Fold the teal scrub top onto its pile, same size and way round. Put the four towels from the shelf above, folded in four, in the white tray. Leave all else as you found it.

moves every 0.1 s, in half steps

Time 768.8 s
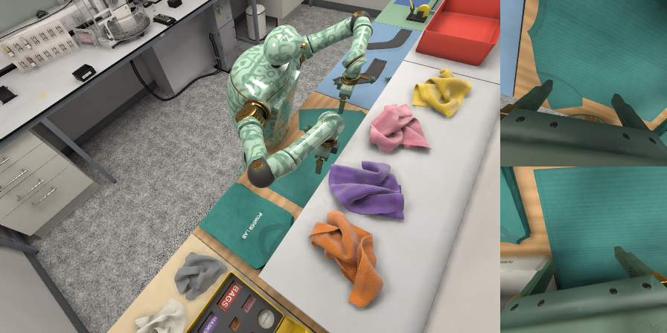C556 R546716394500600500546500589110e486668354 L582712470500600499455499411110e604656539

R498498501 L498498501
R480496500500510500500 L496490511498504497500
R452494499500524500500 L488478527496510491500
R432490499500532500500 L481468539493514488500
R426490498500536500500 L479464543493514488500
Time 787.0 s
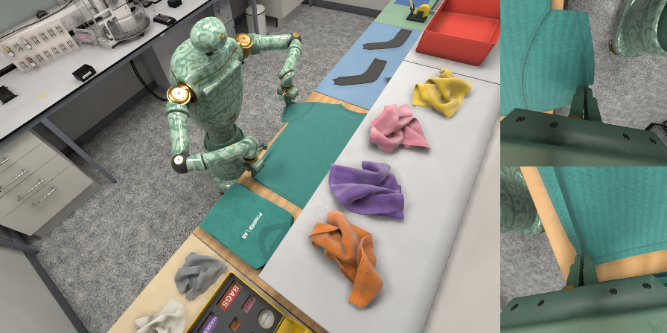C556 R471760413501600500580499440004e400707400 L524760530506600507420500560004e537702597

R463500527 L464502529504500499500
R464500529 L466500528505500496500
R463502527 L466500528505502496500
R466502525 L466500525
R479500516 L478500517503500500500
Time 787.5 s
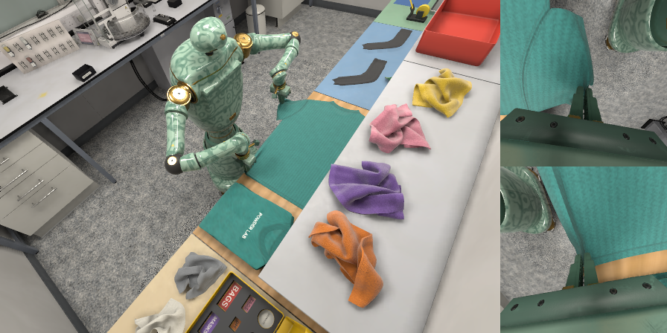C556 R461761420501600500580499440004e392708399 L514760538508599511420500560004e536702599

R492500506
hold
L500500500
hold
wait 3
L500500500499500498500
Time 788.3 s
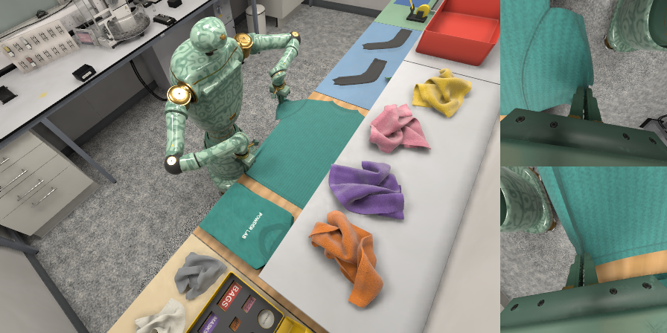C556 R461761420500600500580500440004e392708399 L514760538508599511420499560004e536702599

hold
hold
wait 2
R500498500 L502494499490500510500
R502498499501500502500 L504486495480500517500
R503494498502500503500 L514472489484500515500
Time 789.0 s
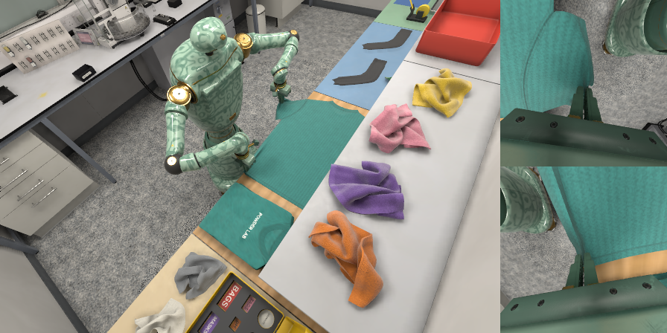C556 R461761420500600500580500440004e392708399 L514759537502600504420499560004e534700604

R506490495502500503500 L522458483494500509500
R510488493504500505500 L528452477502500506500
R510488493504500505500 L529450476504500505500
R508486494504498505500 L530450477504500505500
R507486492504500505500 L530452477504500505500
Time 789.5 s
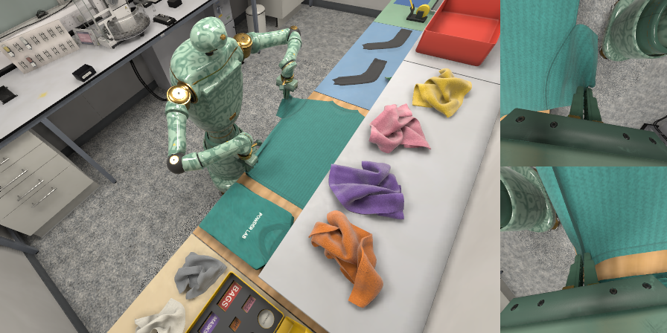C556 R463758419496600503580505440004e396706399 L521748532496600503420495560004e536695601

R508488491502500506500 L531454474505500506500
R511490492505500506500 L532454473505500506500
R511488492505500506500 L535456474504500505500
R510488493505500506500 L537460473505500504500
R511490492505500506500 L537462470506500505500
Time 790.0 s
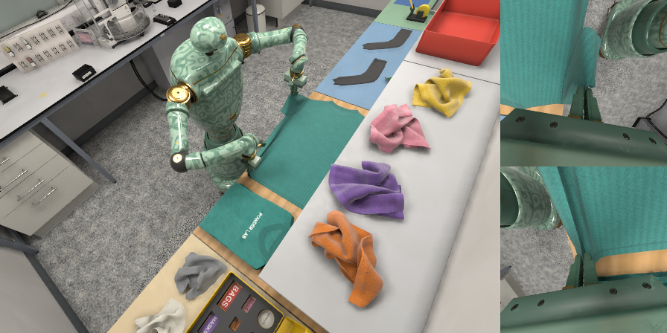C556 R466755416490599508579512440004e401704399 L531735525490599507421488560004e540689592

R513490490505500506500 L539464469505500506500
R512490489505500506500 L539468469505500506500
R510490490505500506500 L542470469505500506500
R512494489506500508500 L542476466505500506500
R514496489506500508500 L544482465506500508500
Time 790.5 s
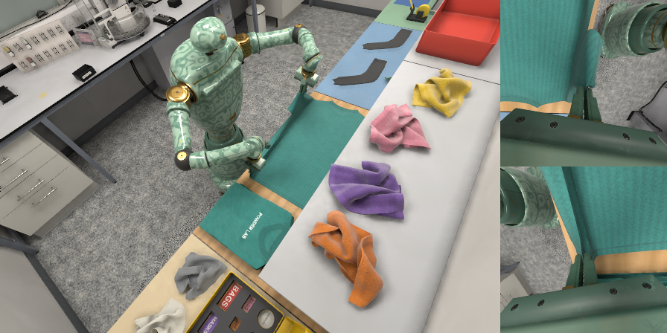C556 R469753413484598513578520441004e406701399 L541727516483598512422479559004e542683580

R514496489504500509500 L547488465508500507500
R513496488504500509500 L548492464506500505500
R514498489506500508500 L545500464505500506500
R514500489505500506500 L545508464506500508500
R513502490505500506500 L544516465505500506500
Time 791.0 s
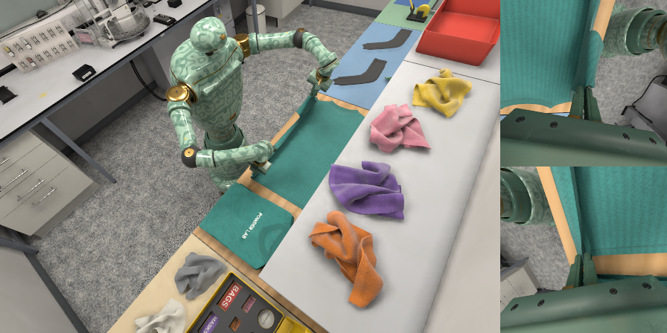C556 R473753410477596518576529442004e414699400 L554726506476595518424470558004e543681564

R512504489506500508500 L544520465506500505500
R513504488506500508500 L543524468506500505500
R513504490505500506500 L540526470505500506500
R506502495 L524518482
R502500499
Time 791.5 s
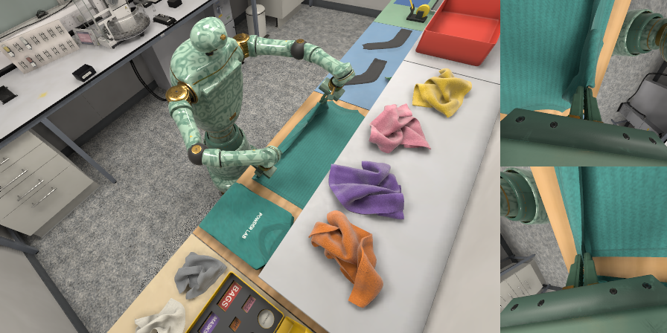C556 R477754408471593522574536444004e421698402 L564731498470593522426463556004e539684545

hold
L498500501
R498500501501500502500
hold
hold
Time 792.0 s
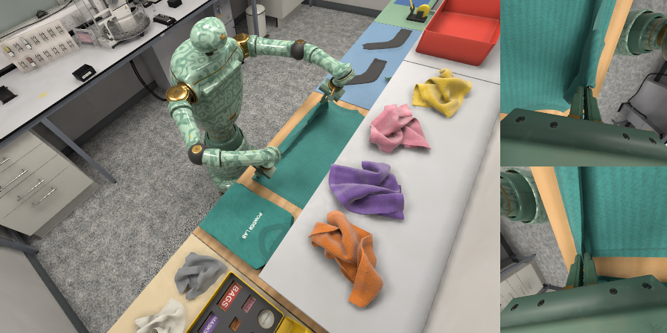C556 R477754408471593522574537444004e421698403 L564731498471593522426463556004e539684545

hold
hold
hold
R498498501 L500498503
hold
L498498501
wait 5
R498498501 L498498501
R497498502 L497498502 B501500500
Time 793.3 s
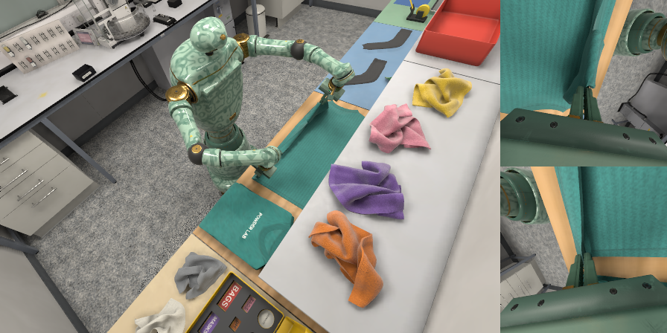C556 R476754408471593522574537444004e421698403 L564731498471593522426463556004e539684545

R495498504 L495498504 B502500500
R494500505 L494498505 B504500500
R492500506e492510499 L492500506 B505500500
R490498507 L490500507 B506500500
R486498508 L489498508 B506500500
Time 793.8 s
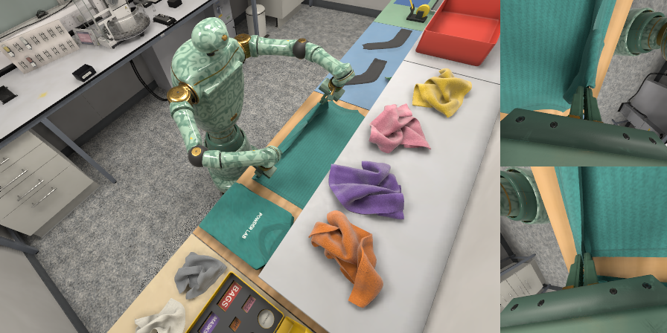C556 R477754408471593522574536444004e421699401 L564731498471593522426464556004e541684547

R484498509 L487496510 B507500500
R484500512 L484498512 B508500500
R484500512 L484500512 B510500500
R484498512 L482500513 B511500500
R482498513 L481498514 B512500500
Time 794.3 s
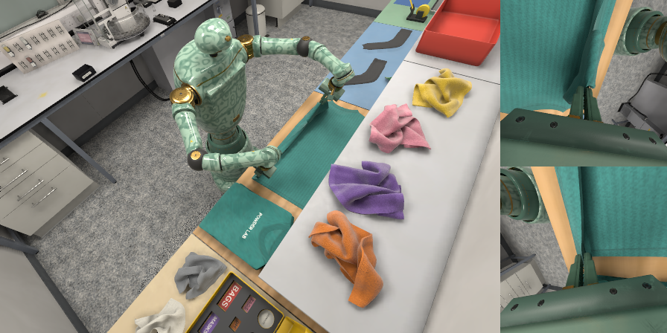C556 R477754408471593522574536444004e420700397 L564731498471593522426464556004e547684550

R479500516 L479498516 B512500500
R476500518 L479498516 B513500500
R476498518 L478500517 B513500501
R475498516 L476498518 B514500501
R474498519 L474498519 B515500500
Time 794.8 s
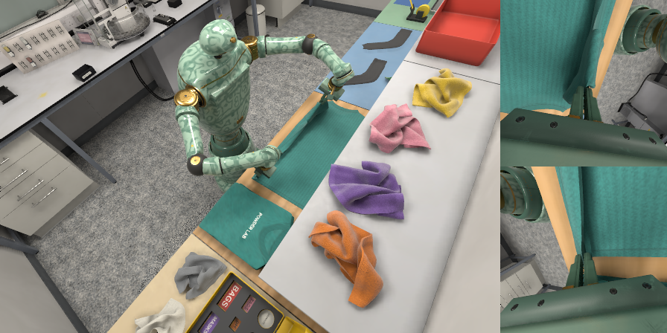C556 R476754408471593522574536444004e420701391 L564731498471593522426464556004e553683554

R474498519 L474498519 B516500500
R474500519 L474500519 B516500500
R473500520 L473498520 B517500500
R471498522 L471498522 B517500500
R470498520 L473498520 B517500500
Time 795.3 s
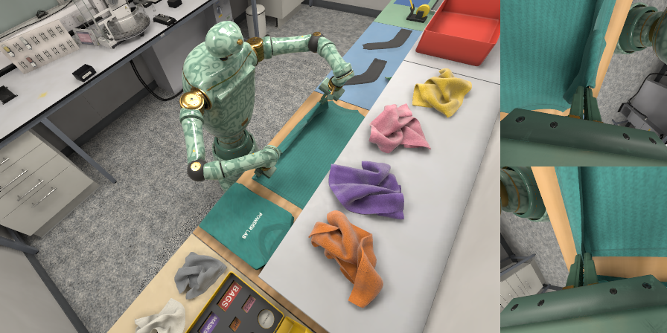C556 R476754408471593522574536444004e421702385 L564731498471593522426464556004e561683556

R471498522 L473500520 B517500500
R471498522 L470498520 B518500500
R471500522 L471498522 B518500501
R470500520e476510501 L471498522 B518500501
R470500523 L471498522 B517500500
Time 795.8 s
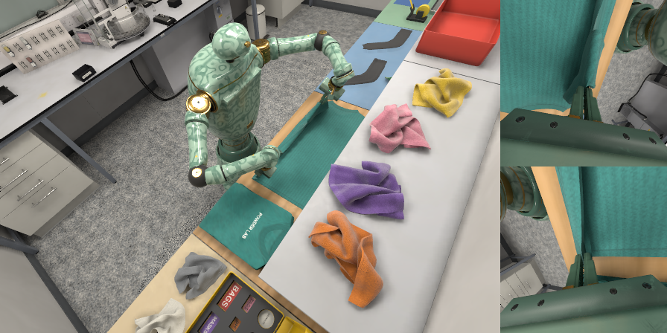C556 R477754408471593522574536444004e422704379 L564731498471593522426463556004e568683557

R471498522 L471498522 B517500500
R471498522501500502500 L470498520 B517500500
R473498520 L473500520 B517500500
R472500519 L474500519 B517500500
R472500519 L473498520 B517500500
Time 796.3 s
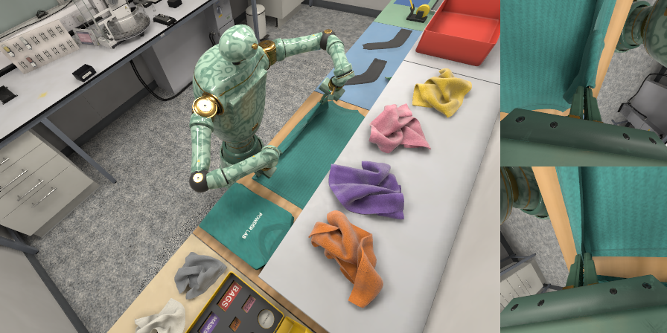C556 R476754408471593522574537444004e424705374 L564731498471593522425463556004e575683558

R474498519 L473498518 B516500500
R474498519 L476498518 B515500501
R474498519 L476498518 B514500501
R476500518 L476498518 B514500500
R479500516 L478498517 B513500500
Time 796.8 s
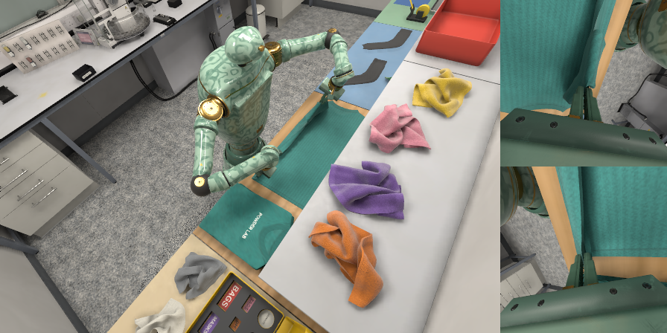C556 R477754408471593522574537444004e425705370 L564731498471593522425463556004e580683558

R480500513 L481498514 B513500500
R480498513 L481500514 B512500500
R481498514 L482500513 B511500500
R482498513 L484498512 B509500500
R486498511 L486498511 B508500500
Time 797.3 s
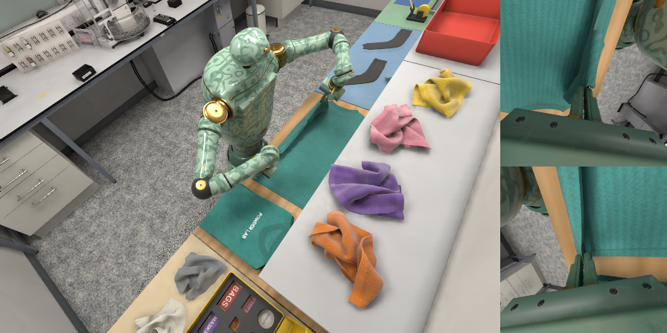C556 R476754408471593522574537444004e427705366 L564731498470593522426463556004e584682558

R487500510 L487498510 B508500500
R489500508 L489500508 B507500500
R490500507 L490500507 B506500500
R490498507 L489498506 B505500500
R492498506 L491498504 B504500500
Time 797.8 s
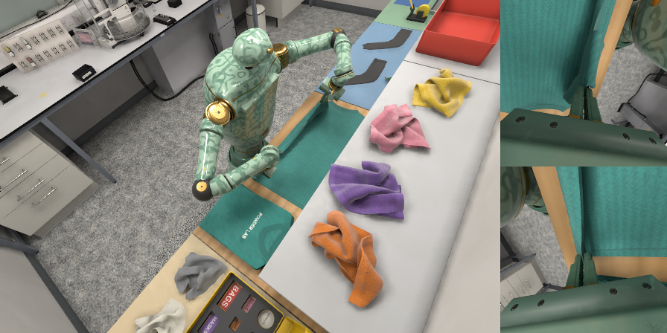C556 R477754408471593522574537444004e428705365 L564731498470593522426463556004e586682558

hold
B501500500
hold
R498500501 L498498501
hold
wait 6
